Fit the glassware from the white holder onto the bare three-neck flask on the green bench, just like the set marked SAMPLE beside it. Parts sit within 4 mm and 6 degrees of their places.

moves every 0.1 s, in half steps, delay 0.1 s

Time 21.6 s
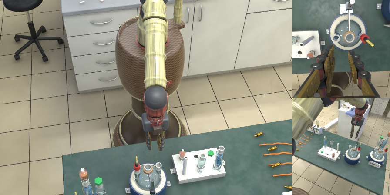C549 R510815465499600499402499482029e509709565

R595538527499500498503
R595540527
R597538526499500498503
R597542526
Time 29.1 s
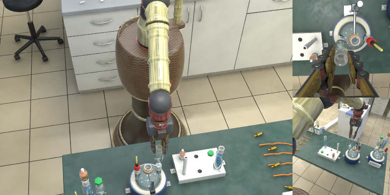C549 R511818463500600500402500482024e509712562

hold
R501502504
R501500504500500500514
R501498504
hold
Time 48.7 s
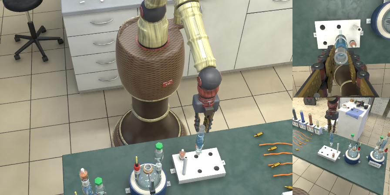C549 R553811485500600500402500482024e528701578

R394462514
R395464512
R394464508
R394464501
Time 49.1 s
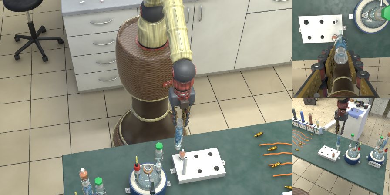C549 R530804487500600500402500482024e517695583

R394462495
R397460484
R402460472
R420464452
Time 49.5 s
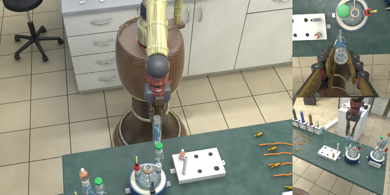C549 R507796484500600500402500482024e508693585

R443472433
R479490419
R505510415
R517526437498500501500
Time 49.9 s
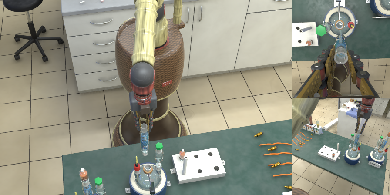C549 R497793469500600501402500483024e503700573

R517530466
R510518493
hold
hold
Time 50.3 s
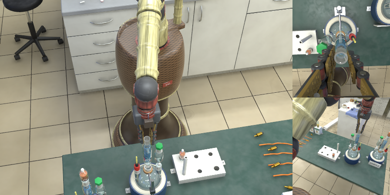C549 R499798461500600500402500483024e504708565

hold
hold
hold
R505496503
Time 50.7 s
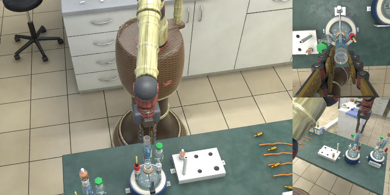C549 R499798461500600500402500483024e504708565

R506496505
hold
hold
hold
R499506504
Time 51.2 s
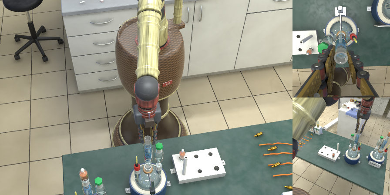C549 R500798461500600500402500483024e504708565

R499516504
R499522504
R501522504
R501524504
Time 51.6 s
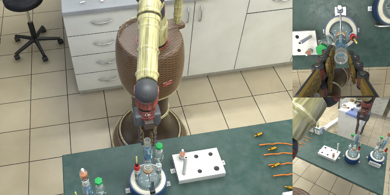C549 R500802461500600500402500483024e504709564

R501522504
R501522504
R501518504
R501510504
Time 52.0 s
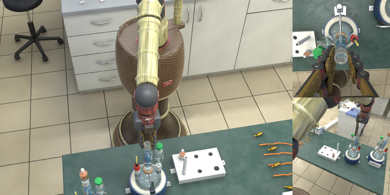C549 R500808462500600500402500483024e504710563

hold
hold
R501502504
R501500504500500500510
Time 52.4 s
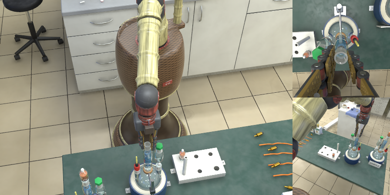C549 R500809462500600500402500483024e504711563

hold
hold
hold
hold
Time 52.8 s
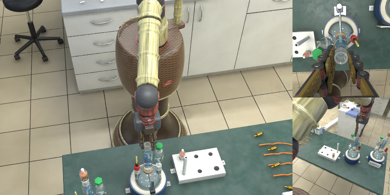C549 R500809461500600500402500483024e504711563

hold
hold
hold
R501494504
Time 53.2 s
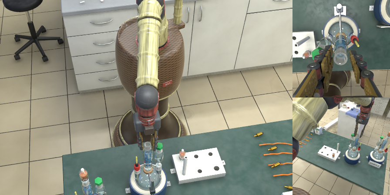C549 R500809461500600500402500483034e504710563

hold
hold
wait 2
R500494506
hold
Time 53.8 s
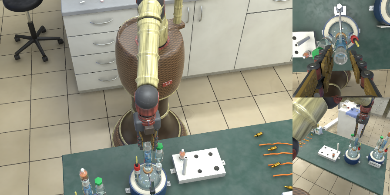C549 R500809461500600500402500483034e504710563

R500494506
hold
hold
hold
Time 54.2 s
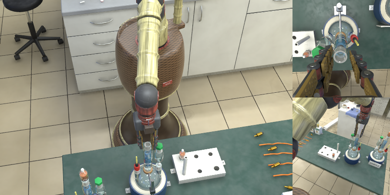C549 R500809462500600500402500483034e504710564

R501472504
R502450508
R507442523
R515458544500500500503
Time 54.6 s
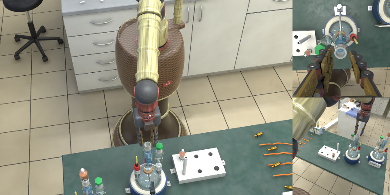C549 R500802463500600500402500483034e504708565

R529484564
R541516576500500500505
R550544571
R555562559502500499506
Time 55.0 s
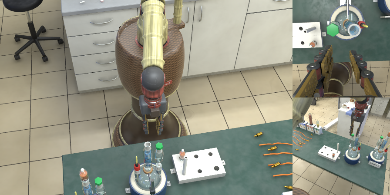C549 R506802476500600499402500483035e507699575

R557574546
R559578537
R557580531
R556580530500500500503
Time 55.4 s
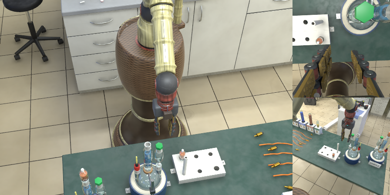C549 R519819485500600501402500483040e512699578

R555582526
R555586524
R552588522
R548586522
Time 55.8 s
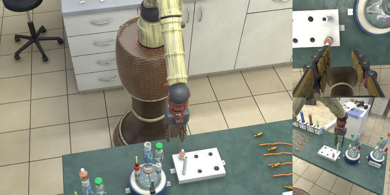C549 R531838490499600501402499483043e518705574

R542586521
R535584521
R523570516
R512550511
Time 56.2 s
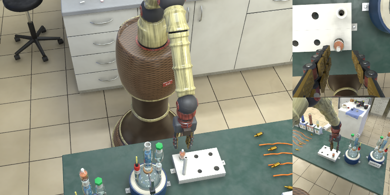C549 R539857494499600501402499483043e524714568

R504524507
hold
hold
hold
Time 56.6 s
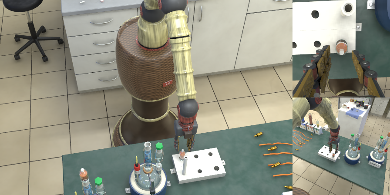C549 R540863494500600500402500483043e525717566

hold
hold
R500498500
hold
R498498501
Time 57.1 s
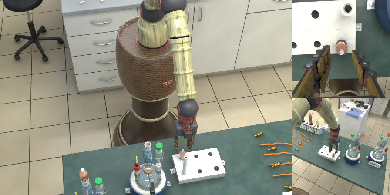C549 R540863494500600501402500483043e525717565

hold
hold
hold
R501514502
R500534500500500500497
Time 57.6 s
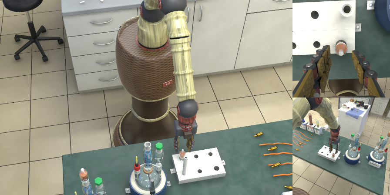C549 R540863494500600500402500483043e525718565

R500546500
R500544500
R499540502
R499530502498500499500
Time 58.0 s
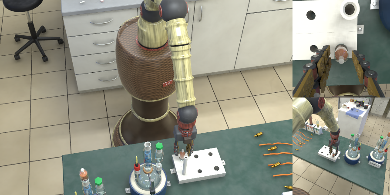C549 R540872493500600501402500483043e526724561

R499516502498500499497
hold
hold
R501496504500500500461
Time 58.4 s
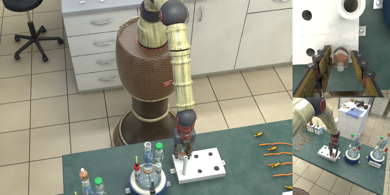C549 R540877493500600500402500483039e526727559

hold
hold
hold
hold
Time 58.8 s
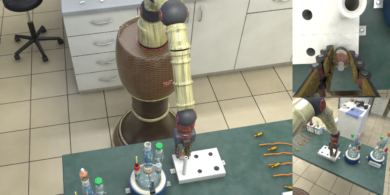C549 R540877494500600500402500483028e526727560

hold
hold
hold
hold
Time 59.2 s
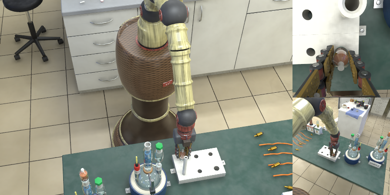C549 R540877494500600500402500483028e526727560

hold
R501470502
R500442500
R498414499
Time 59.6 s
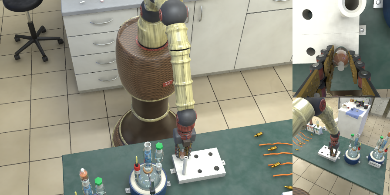C549 R540875494500600500402500483027e526725560

R494400500
R485394490
R474398481
R463402473
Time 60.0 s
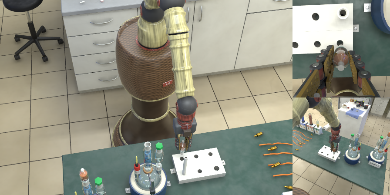C549 R539855492500600499402500483027e523713568

R460402470
R463400471
R463400473
R466400476
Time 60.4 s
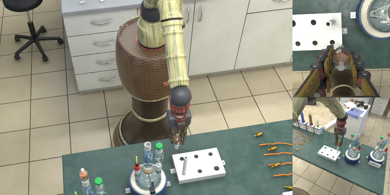C549 R531835486501600500402501483027e518706573

R468400476
R468398474
R467400472
R463402471
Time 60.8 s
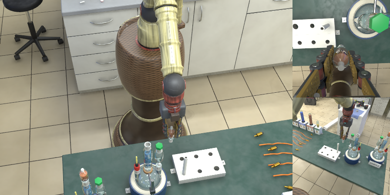C549 R523813480500600500402500483027e514700576

R460406470
R453412466
R447422459
R439444453
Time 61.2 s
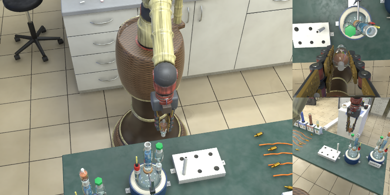C549 R514793473500600500402500483027e510699575

R436470450
R450502463
R471520479
R490516495
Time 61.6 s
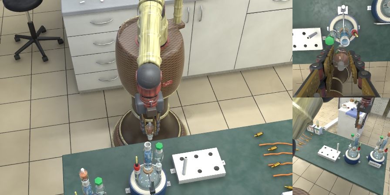C549 R501787463501600501402501483027e505705567

hold
hold
hold
R499498502
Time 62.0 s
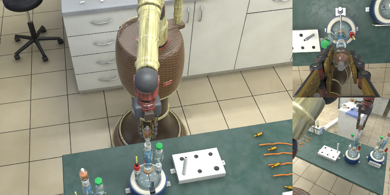C549 R500789462500600500402500483027e504706566

hold
hold
R502496506
hold
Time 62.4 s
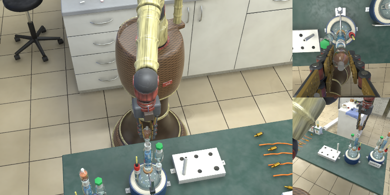C549 R500789461500600500402500483027e504706566

hold
hold
R501508502
R502520501
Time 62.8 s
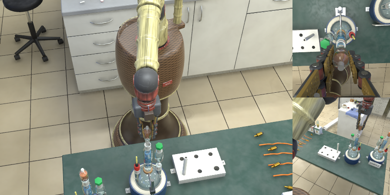C549 R500789462500600500402500483027e504706566

R503528503
R503528503
R502528506
R500536506
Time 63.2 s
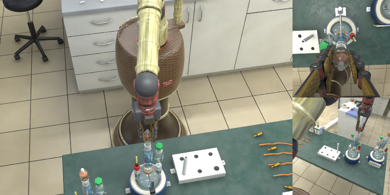C549 R500794461500600500402500483027e504707565

R501542504
R501542502
R501530504
hold
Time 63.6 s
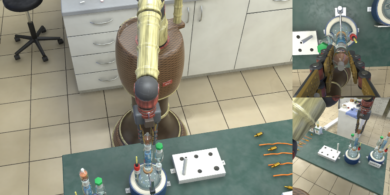C549 R500799461500600500402500483027e504709564

hold
hold
R501512504
R501502504502500499514
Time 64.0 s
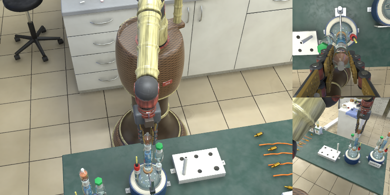C549 R500799461500600500402500483027e504709564

R499500504
R500498506500500500500
hold
hold
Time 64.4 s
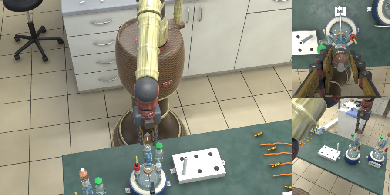C549 R500800461500600501402500483033e504709564

hold
R501494504
R501482502
R501462502
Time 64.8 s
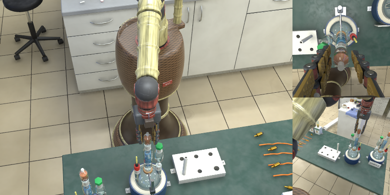C549 R500799462500600500402500483042e504708565

R501438504
R502420506
R502408506
R500404506
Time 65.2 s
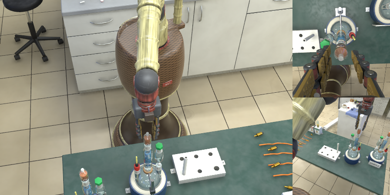C549 R500788461500600500402500483042e504706567

R496412524
R494424545
R490442565
R488462574
